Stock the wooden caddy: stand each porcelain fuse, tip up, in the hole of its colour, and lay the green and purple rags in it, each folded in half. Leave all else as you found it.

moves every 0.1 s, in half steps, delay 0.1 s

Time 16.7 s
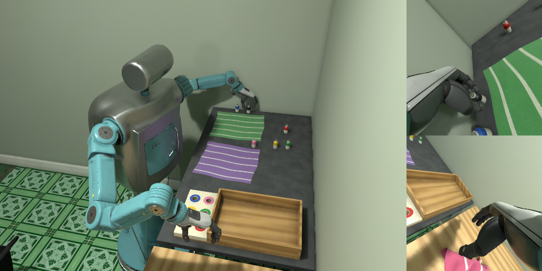C536 R489716414500600500600500506065t515507625i521587625m504587625e411709431 L557760679500600500401500490025t516472625i521433625m504432625e462716668

Lt500493498i500504499m500501499
Lt499497500i500504500m500504500
Lt499498500i500505500
Lt500504501i500499501
Lt500498500i500501500m500499500
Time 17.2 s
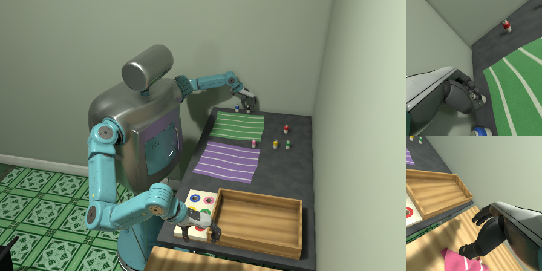C536 R489716414500600500600500506065t515507625i521587625m504587625e411709431 L557760679500600500401500490017t515469624i521437626m504436625e462716668

Lt501492497i500504498m500500499
Lt501490497i500506498m500501499
Lt500494498i500504498
Lt500494499i499505499m500503499e504520489
Le512542477
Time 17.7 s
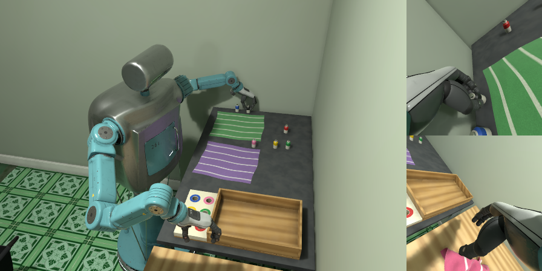C536 R489716414500600500600500506065t515507625i521587625m504587625e411709431 L557760680500600500401500490016t515467623i521437625m504435625e462716668

Le513550470
Lt501493498i500506498m500503499e518550468
Le522548466
Le526546464
L500498500e520530476
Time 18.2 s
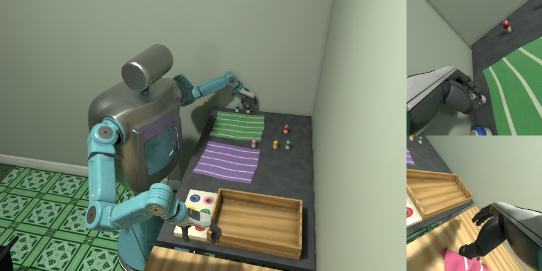C536 R489716414500600500600500506065t515507625i521587625m504587625e411709431 L557760679500600500401500490015t515467624i521438625m504436625e466728660

L500496500e511510491
L500482500500502500500
L501468497
L497442488500508500500
L495416474501514502500
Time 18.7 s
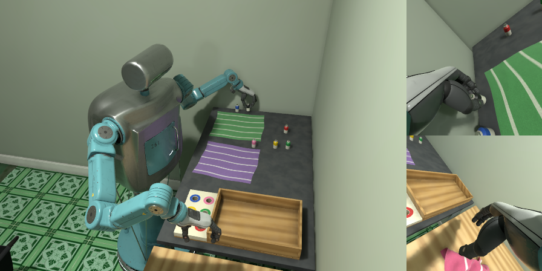C536 R489716414500600500600500506065t515507625i521587625m504587625e411709431 L557755679500600500400500491015t515467624i521439625m504436625e468731658

L496418447501518502500
L501442419500520500500t500491498m500504499
L504468397500520500500t500489497i500506499
L507488387498520501500
L510498386498520501500i499507498m501505498
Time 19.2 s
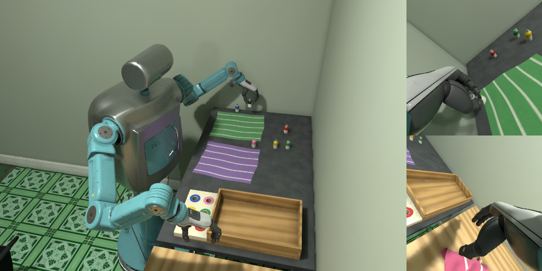C536 R489716414500600500600500506065t515507625i521587625m504587625e411709431 L557740660500600501400500508014t515466624i521439625m504436625e471727661

L510500386498518501500t501489497m501506498
L510500384498518501500
L508500385497518499500
L508500385499518498500
L508500385500520500500
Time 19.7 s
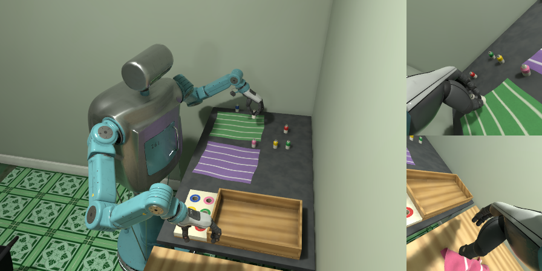C536 R489716414500600500600500506065t515507625i521587625m504587625e411709431 L559740630500600500403500524013t515467624i521440625m504436625e477728659

L508500385498520501500
L504500386498518501500
L500500386498518501500
L494500384497520499500
L488500385497520499500
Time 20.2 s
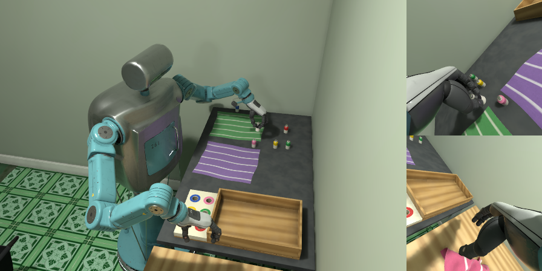C536 R489716414500600500600500506065t515507625i521587625m504587625e411709431 L560740599499600501409499540013t515467624i521440625m504436625e492724658

L482498386497520499500
L476498388498520501500
L470498389498520501500
L466500390498520501500
L460500391497522499500
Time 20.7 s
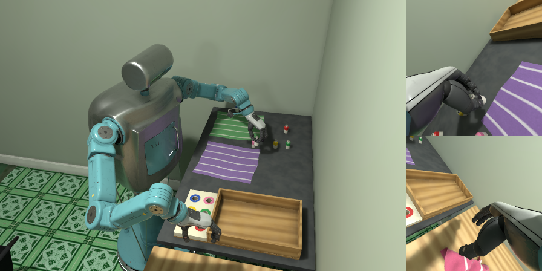C536 R489716414500600500600500506065t515507625i521587625m504587625e411709431 L553740570500600501417499556013t515467624i521440625m504436625e511717650

L455498393497522499500
L451498395498520501500
L445500397498520501500
L440500400500520500500
L435498404500520500500
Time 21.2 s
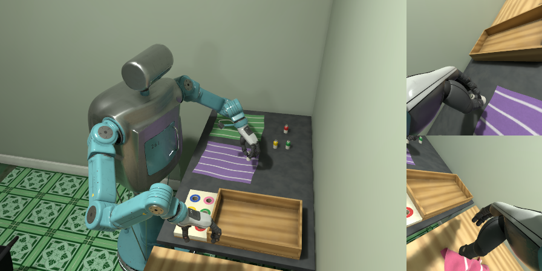C536 R489716414500600500600500506065t515507625i521587625m504587625e411709431 L540740542500600500429500571014t515467624i521440625m504436625e522727626

L434498407498520501500
L429500409498520501500
L426500413500518500500i500505499
L422500414499518498500t501492498i500503499m500505498
L421500417497518499500t501490497i500504499
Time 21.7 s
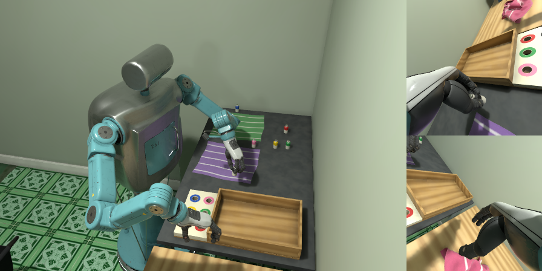C536 R489716414500600500600500506065t515507625i521587625m504587625e411709431 L522740518500600501442499582014t515467624i521440625m504436625e523732599

L421500417498518501500t501489497i500506498m500506498
L421498417498520501500t501488496e486490414
L419498416498520501500i499506498e500468421
L419500418500518500500e510450423
L420500420500518500500m501507497e503446424
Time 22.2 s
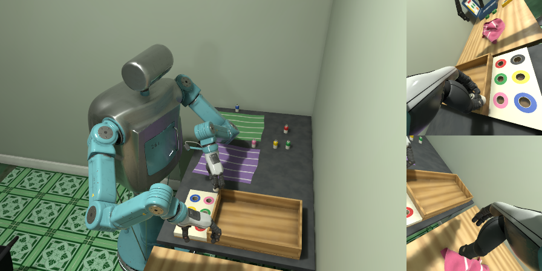C536 R489716414500600500600500506065t515507625i521587625m504587625e411709431 L500740496500600500457500590013t515466624i521440625m504436625e520730576

L422500419499518503500e483462422
L421500417499518503500e468470424
L419500418498520501500e471456425
L427514425498520501500e485444437
L442534434498518501500e491446451
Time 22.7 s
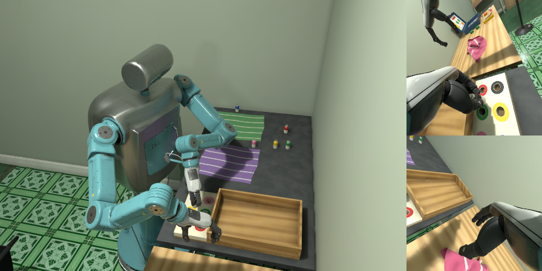C536 R489716414500600500600500506065t515507625i521587625m504587625e411709431 L479740475501600501473500596013t515466624i521440625m504436625e515718555

L464544453499514503500e496460471
L481540473499510503500e501474488
L493528490499506503500e504488498
L500512496
L502502499498500501500t500491498i500504499m500506498
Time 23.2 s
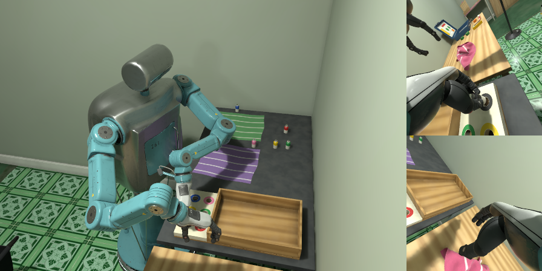C536 R489716414500600500600500506065t515507625i521587625m504587625e411709431 L472750466500600501483499599013t515466624i521440625m504436625e514708547

Lt500493498i500503499m500505498
hold
L500504500t500492498
L498512501
L498518501
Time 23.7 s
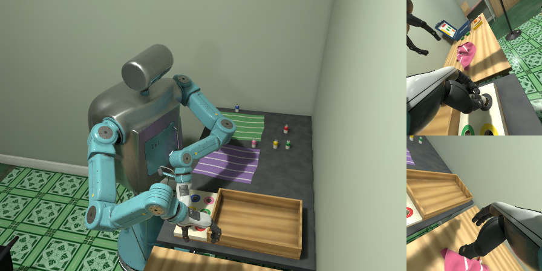C536 R489716414500600500600500506065t515507625i521587625m504587625e411709431 L472750466500600500483500599014t515467624i521440625m504437625e514709547

L499516498
L501514497
L502518499
L501522502
L500520500
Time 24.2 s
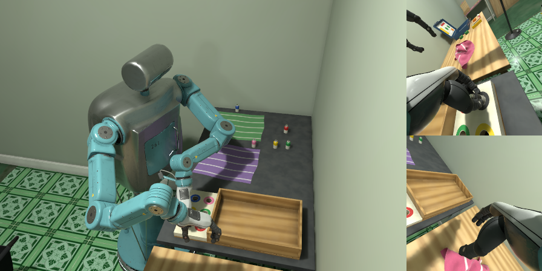C536 R489716414500600500600500506065t515507625i521587625m504587625e411709431 L472755466500600500483500599014t515467624i521440625m504437625e513711548

L500514500
hold
hold
L500498500t500493498
Lt500497499i500501500m500502499
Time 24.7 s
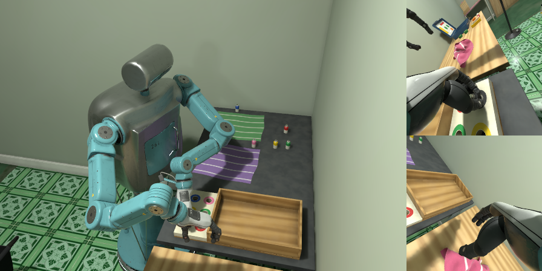C536 R489716414500600500600500506065t515507625i521587625m504587625e411709431 L472757466500600500483500599014t515467624i521440625m504436625e512713549

Lt500501500i500499500m500499500
L500494500t500501500
L500482500t500502500i500498500m500498500
L501464502t500502500i500497500m500498500e510476493
L507438515500496500500t500504500i500496500m500496500e526448495
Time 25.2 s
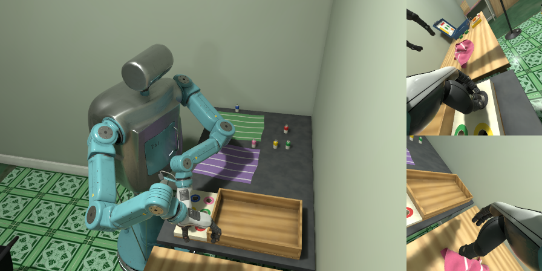C536 R489716414500600500600500506065t515507625i521587625m504587625e411709431 L472755466500600500483500599018t515469624i521438625m504434625e513712548

L517424532500488500500t500510500i500490500m500491500e531452506
L536440556500484500500i500491500m500493500
R500500500 L556468576500482500500
L570490587502480499500t500503500
L570500589503480501500
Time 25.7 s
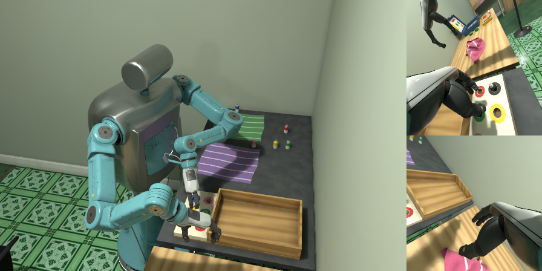C536 R489716414500600500600500506065t515507625i521587625m504587625e411709431 L481741479500600499471501596037t515479624i521427625m503426625e522704554

L570502589503480501500m501500500
L572502588502480499500e545500591
L573502590502480499500e541496598
L573504590503482501500e535496603
L570502589503482501500e528496606
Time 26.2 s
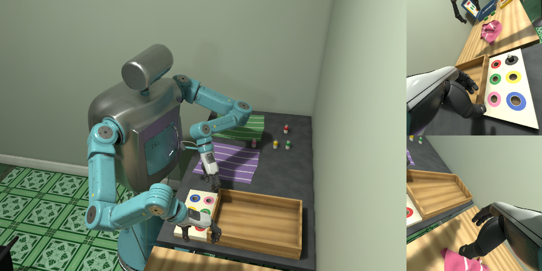C536 R489716414500600500600500506065t515507625i521587625m504587625e411709431 L500741502500600499455501589038t515480624i521427625m504426625e535705577

L572502588500480500500e518490608
L570502589502480499500
L570500589502482499500
L568500588500482500500
L567502591500480500500
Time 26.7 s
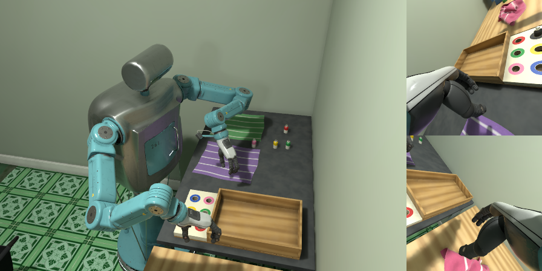C536 R489716414500600500600500506065t515507625i521587625m504587625e411709431 L519741526500600500440500580038t515480624i521427625m504426625e539703607

L563502592502480499500
L562500595502480499500
L557500597501480502500
L553500599501480502500
L549500601500480500500
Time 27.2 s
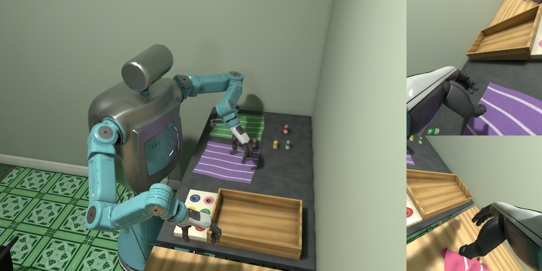C536 R489716414500600500600500506065t515507625i521587625m504587625e411709431 L535741551499600500427500568038t515480624i521427625m504426625e531696637

L544500603502480499500
L538502606502480499500
L535502607500478500500
L529500610500478500500e415442560
L523500610500480500500e411446551
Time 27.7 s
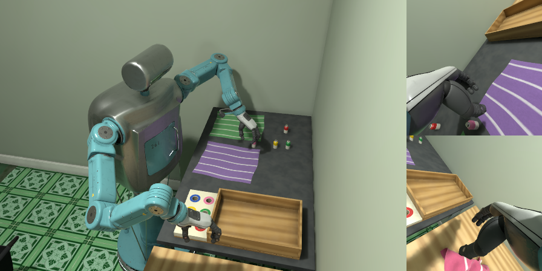C536 R489716414500600500600500506065t515507625i521587625m504587625e411709431 L546742578500600500415500553038t515480624i521427625m504426625e512681661

L517500611500480500500e408448543
L509502612500480500500
L504500612500480500500
L496500614500480500500
L489500612502480499500
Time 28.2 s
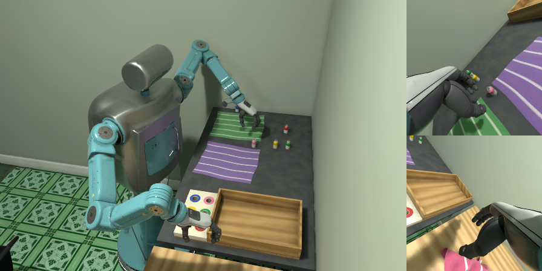C536 R489716414500600500600500506065t515507625i521587625m504587625e411709431 L548742608500600499407500537038t515480624i521427625m504426625e488666671

L484500610502480499500
L481500609501480502500e428460495
L480502612501480502500
L477502611500480500500
L476500609500482500500
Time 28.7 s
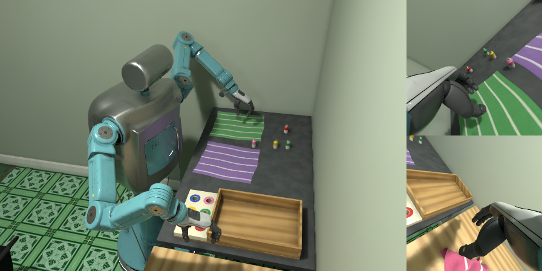C536 R489716414500600500600500506065t515507625i521587625m504587625e411709431 L544742637500600500402500519038t515480624i521427625m504426625e468655671

L476500609500482500500
L477502611501482502500
L481506609501480502500
L488514606502480499500
L496526598502482499500
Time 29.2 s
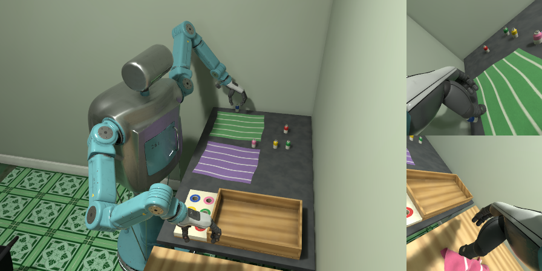C536 R489716414500600500600500506065t515507625i521587625m504587625e411709431 L538743666499600500400499502038t515480624i521427625m504426625e470638662

L502536587500484500500
L506536563500486500500
L507528541502490499500
L505514520
hold
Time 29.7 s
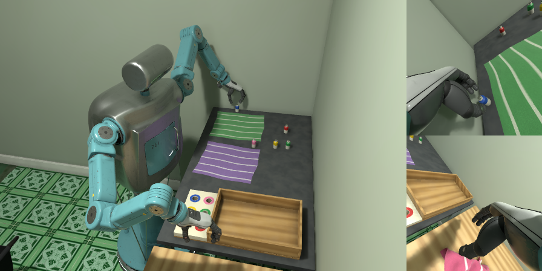C536 R489716414500600500600500506065t515507625i521587625m504587625e411709431 L539750683500600500400500490038t515480624i521427625m504426625e479643664

hold
L500498500
hold
hold
L504528500t500495500i500504500m500505500
L509552500
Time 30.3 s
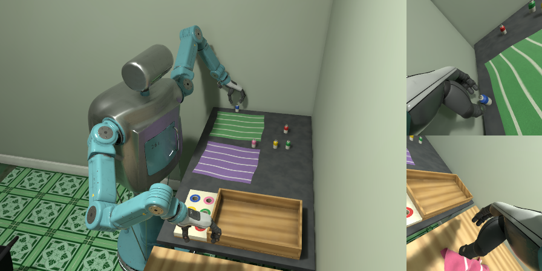C536 R489716414500600500600500506065t515507625i521587625m504587625e411709431 L539751684500600500400500490038t515480624i521427625m504426625e479644665

L506548499t500495500i500504500m500505500
L502528499t500495500i500504500m500505500
L500512500t500496500i500504500m500504500e502512505
Li500501500m500501500e509500500
Lt500493498i499504499m500502499
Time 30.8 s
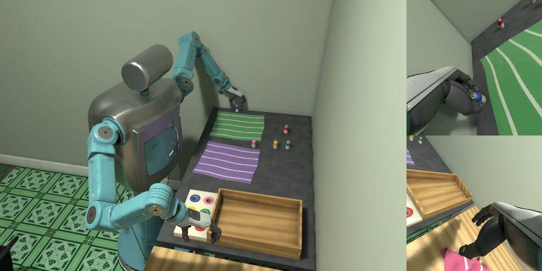C536 R489716414500600500600500506065t515507625i521587625m504587625e411709431 L540760684500600500400500490023t515472624i521434625m505434625e477654670

Lt500496500i500504500m500504500
Lt500497500m500505500
Lt500503501i500498501m500501501
Lt500497499i500500499m500500499
Lt501492497i499504498m500501498
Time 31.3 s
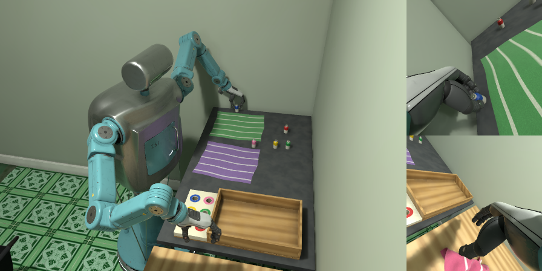C536 R489716414500600500600500506065t515507625i521587625m504587625e411709431 L540760684500600500400500490019t515470624i521436626m504436626e477653670

Lt501494498i500503499m500501499
Lt500497499
L500498500t500497499i500503499m500502499
L500492500t500495499i500504499m500503499
L499478498
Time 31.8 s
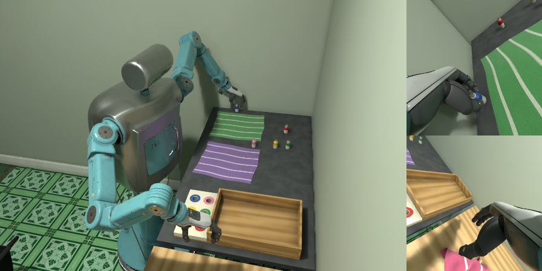C536 R489716414500600500600500506065t515507625i521587625m504587625e411709431 L540759684500600500400500490016t515468623i521437625m504436625e477653670

L498460496500504500500i500504499
L498432486500514500500t500493498m500503499
L496414467498524501500i499505499
L502426436498530501500t500492498
L509452406498532501500t501491498i499506499m500504499
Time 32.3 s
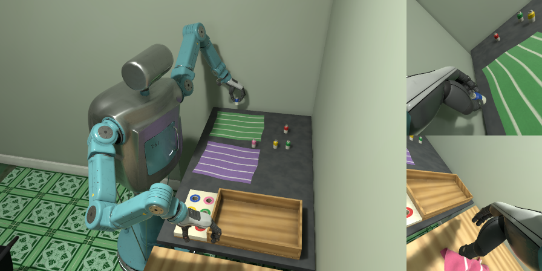C536 R489716414500600500600500506065t515507625i521587625m504587625e411709431 L540744679500600500400500502015t515467623i521437625m504436625e483639661

L515478391500532500500i500507498
L517492387500530500500t501490497m500505499
L518500384498528501500t501489497i500508498
L518500384498528501500
L517500385500528500500
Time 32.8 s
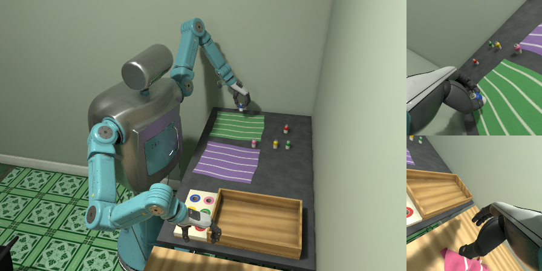C536 R489716414500600500600500506065t515507625i521587625m504587625e411709431 L544740650500600500404500529015t515467624i521438625m504437625e482632656

L517500385499528498500
L517500385497530499500
L517500385498530501500t500493498i499504498m500504498
L514500384500528500500
L510500384500528500500
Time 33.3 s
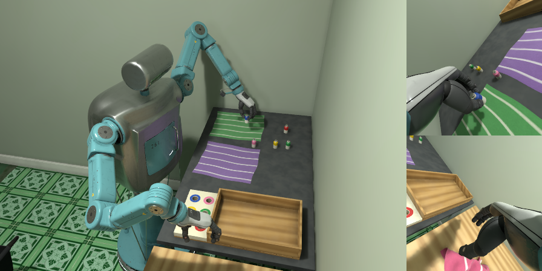C536 R489716414500600500600500506065t515507625i521587625m504587625e411709431 L548740620499600500415499553015t515467624i521438625m504437625e486639660

L501500385499530498500m501503499
L496500383498532501500
L490500384498532501500
L482500386498532501500
L475500386499532498500t501491498i500506499m500504499
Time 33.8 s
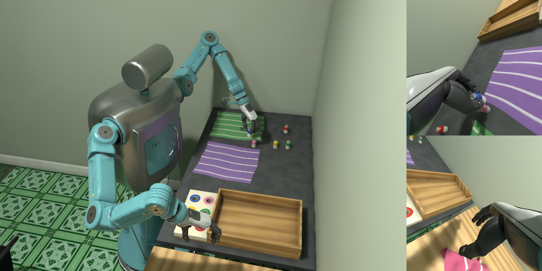C536 R489716414500600500600500506065t515507625i521587625m504587625e411709431 L547740589499600501434499575015t515467624i521438625m504437625e500652661

L468500389499532498500
L462500394497530499500
L455500400498530501500
L447500401498530501500e546692431
L440498400500532500500m500504498e546652407
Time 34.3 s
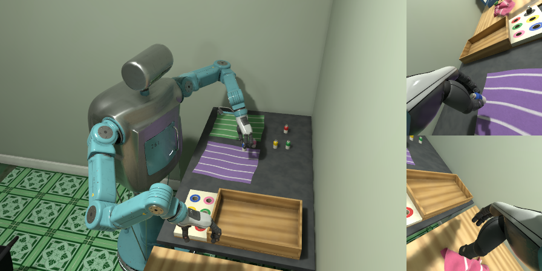C536 R489716414500600500600500506065t515507625i521587625m504587625e411709431 L537740561499600500457500590015t515467624i521438625m504437626e516688657

L431498404499532498500
L424500409499530498500
L420500415500528500500
L417500417500528500500
L416500419500530500500
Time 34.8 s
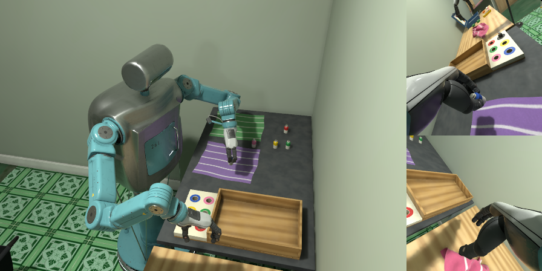C536 R489716414500600500600500506065t515507625i521587625m504587625e411709431 L518740537500600500483500599015t515467624i521438625m504437625e526718630

L415500422500530500500
L415500422498528501500
L413500423498528501500
L415500422501528502500t500490497i500507498
L417502421500528500500t500489496
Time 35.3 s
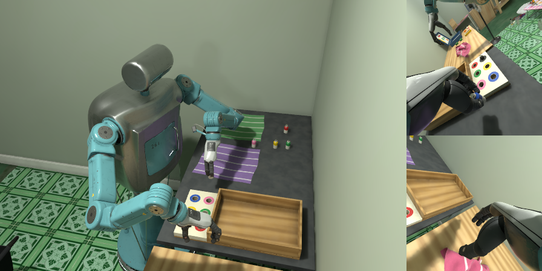C536 R489716414500600500600500506065t515507625i521587625m504587625e411709431 L495740516500600500510500600015t515467624i521438625m504437625e527727599

L427518430498528501500t500488496i499508497m501505498
L440536439498528501500
L462544460498522501500
L483540477498514501500
L496526491498508501500
